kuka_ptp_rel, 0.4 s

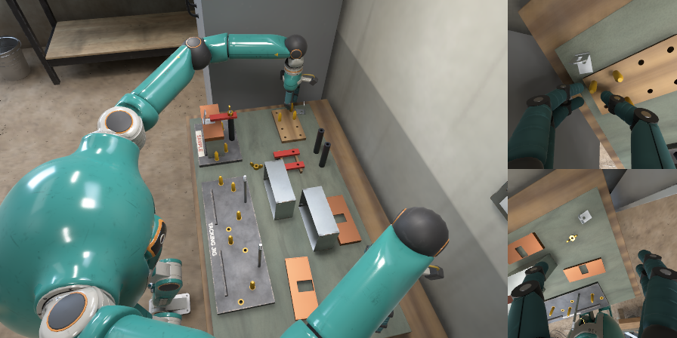R joints 127 56 -75 63 -78 105 -37, 613 -206 197, 0 0 -100, -27 -96 0, 126, tips 0 -75 146, 12 74 147, -12 74 147. L joints 107 83 -79 65 -85 88 -108, 590 505 67, 5 9 -99, -42 -90 -10, 24, tips 0 21 146, 12 -21 147, -12 -20 147. Torso joints 388. Base. Camera 350 -397 854, 8 61 -79, 99 -11 1

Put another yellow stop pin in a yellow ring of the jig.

R: PTP_REL {A1 -0.01, A2 0.03, A3 0.00, A4 0.05, A5 0.01, A6 -0.01, A7 0.02}
L: PTP_REL {A1 -2.03, A2 -0.50, A3 -0.12, A4 0.03, A5 0.31, A6 -1.90, A7 0.06}
L: GRIP(6.1)
L: SET_thumb({thumb_x 0.0, thumb_y -6.4, thumb_z 0.0})
L: SET_index({index_x 0.0, index_y 5.1, index_z 0.0})
L: SET_middle({middle_x 0.0, middle_y 5.1, middle_z 0.1})
